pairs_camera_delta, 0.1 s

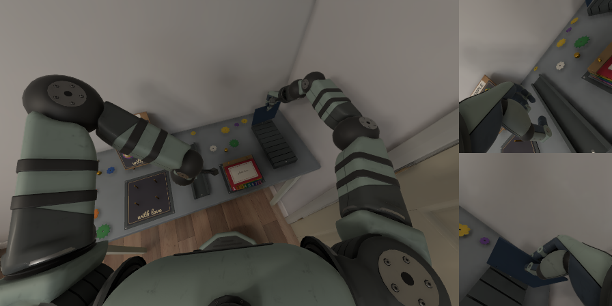R 184 -221 775, -21 53 82, -22 -84 49, 0, tips 12 32 105, 19 42 105, 5 45 105, -8 36 47. L -143 67 634, 0 53 85, 32 80 -50, 19, tips 14 -17 91, 14 -62 91, 5 -37 62, -9 -34 55. Base. Head -6 57. Camera 684, 0 -54 -84

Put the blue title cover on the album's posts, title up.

R: position x=-5 y=+12 z=-16 rotation rx=+4.4 ry=-1.7 rz=+1.1 thumb thumb_x=+2 thumb_y=+11 thumb_z=-4 index index_x=+0 index_y=-3 index_z=-2 middle middle_x=+0 middle_y=-4 middle_z=-2 ring ring_x=+0 ring_y=+0 ring_z=+0 | L: position x=+0 y=+0 z=+0 grip=+1 thumb thumb_x=+0 thumb_y=+0 thumb_z=+0 index index_x=+0 index_y=+0 index_z=+0 middle middle_x=+0 middle_y=+0 middle_z=+1 ring ring_x=+0 ring_y=+0 ring_z=+0
